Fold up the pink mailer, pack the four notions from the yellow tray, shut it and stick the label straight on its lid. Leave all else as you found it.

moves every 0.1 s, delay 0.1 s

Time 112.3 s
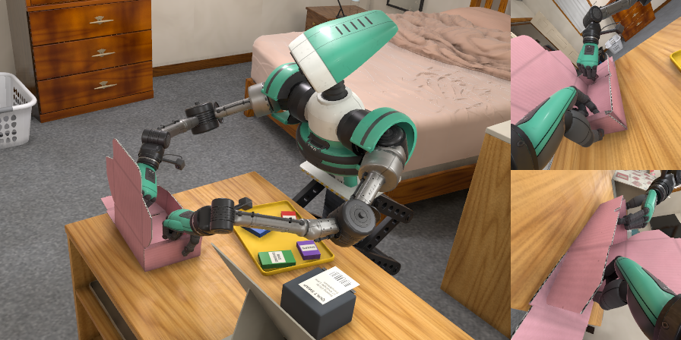C529 R433721566445578472545499411000t506538623i518547622m507545563r490543555l478541551e470698678 L469716530481597515570524433017t509478624i517442623m506450572r490455558l478458553e570693529

hold
Rt509518494i502490495 L502514494504498499500m500501497
L501520494
L501527494
L501534494
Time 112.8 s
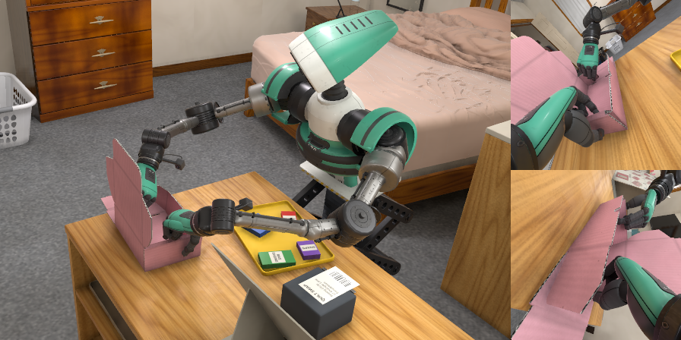C529 R433721567445578472545499410000t506538623i518547622m507545563r490543555l478541551e470698678 L469716530479597515570525433018t510478624i517442622m506450571r489455558l478458551e570693529

L501539495
L501540495
R497504496501500499500 L497505496501500499500
Rt508517494 Lr500501499
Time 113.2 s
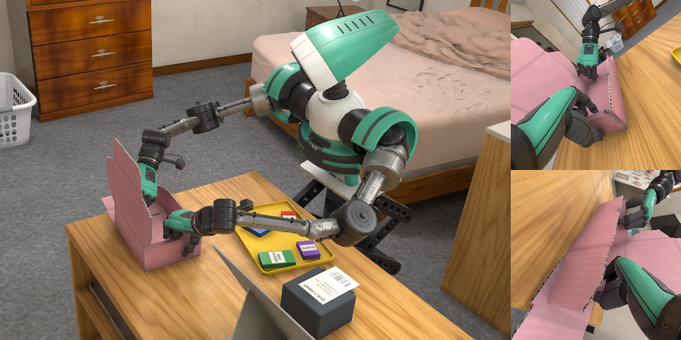C529 R433721567445578472545499410000t506538623i518547622m507545563r490543555l478541551e470698678 L469716530478597512570525432017t511479624i517443622m506450570r489455558l478458551e570694529

hold
Lr500501499
hold
R500505499t509522492i503485492 L499504499t503486498i500502500m500501499
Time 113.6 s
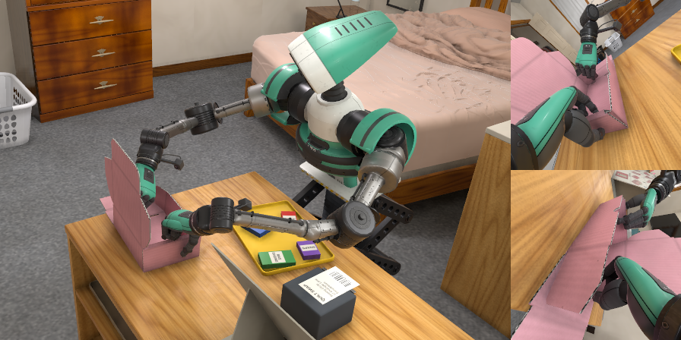C529 R432721566445579472544499410000t506538623i518547621m507545563r490544555l478541551e470698678 L468716529479597512569523432016t511478624i517444622m506449570r489455557l478458551e570693529

R500507499t509527489i504481489 L499500499t501496500i500501500r500501500
R500509500t509528488i504480488 L499496499501499500500t501500500i500500499m500499500r500500501
R500511500i504481489 L498497499495498498500t500501500i500499500m500500499
R499513500501500500500 L497499499489498495500t500501500i500498500m500501500r500499500
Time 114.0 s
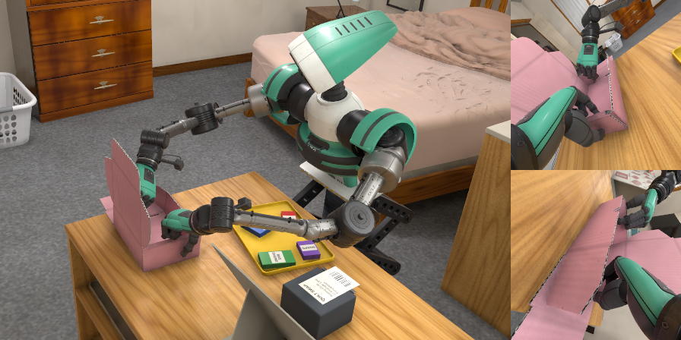C529 R432721566445578472544499410000t506538623i518546621m507545562r490544555l478541551e470698678 L468715529479597511570523432019t511480624i517442622m506449570r490456558l478458551e570693529

L496502499486498493500t500502499i500498500m500501500
L496503498485498492500t500503500i500497500
R499513500 L496504497485498492500t500502500
L496504497484498493500e494487500
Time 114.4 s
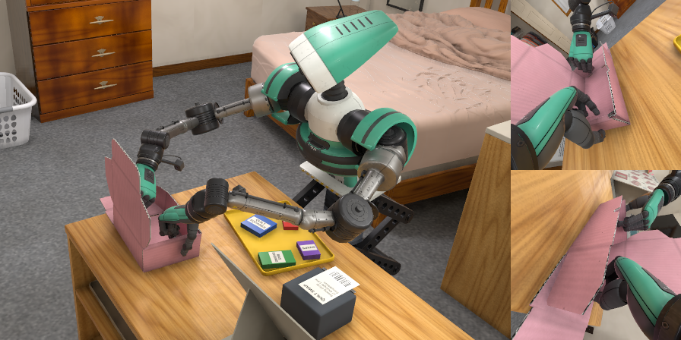C529 R432721566445578471544498410000t506538623i518546621m507545562r490544555l478541551e470698678 L468715528488599491573503432023t511482624i517438623m506450570r490455557l478458551e568689529

L497504499484499495500
Rt512530487i503483490 L497505500484500496500
L498506500483501497500
L497507500483501497500
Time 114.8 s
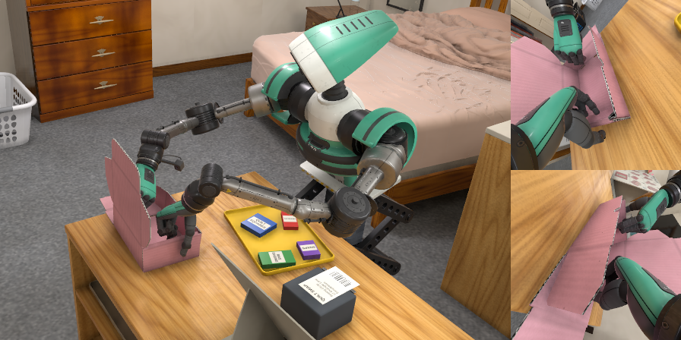C529 R432721566444578471544498410000t506538623i518546621m507545562r490544555l478541551e470698678 L467716527494595469573483434024t511482624i517438623m506450570r490455557l478458551e566685529

L497506500483501497500i500501500
L497506500485501497500
L498504500491501498500
Li500501500
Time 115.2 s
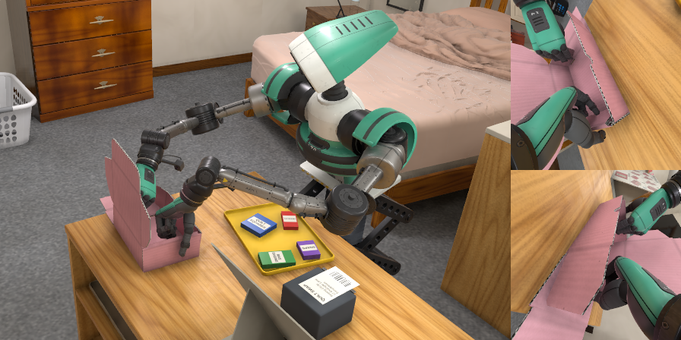C529 R432721566444578471544498410000t506538623i518546621m507545562r490544555l478541551e470698678 L467717527496585448571466439023t511482624i517438623m506450570r490455557l478458551e565683529

hold
L499502499500500500500t504494500i498491503m500507504r500505509l501503509
Lt504492500
Lt503497500i498495502
